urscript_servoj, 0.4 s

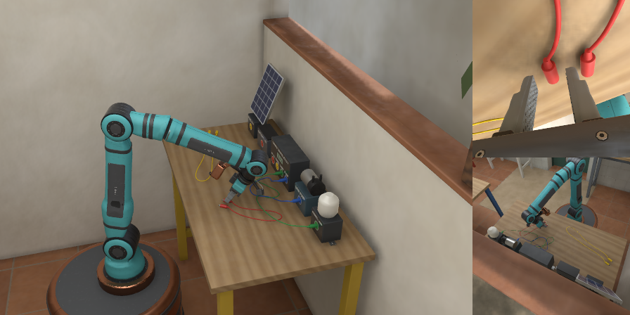R joints 26 2 111 8 98 -165, 503 -176 29, -40 35 -85, -66 -75 0, 31. Camera -124 -1748 1248, 33 79 -52, 92 -39 0
servoj([0.4469, 0.0295, 1.9377, 0.1450, 1.7111, -2.8837])
rq_move(182)

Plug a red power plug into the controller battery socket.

servoj([0.4449, 0.0357, 1.9594, 0.1505, 1.7027, -2.8907])
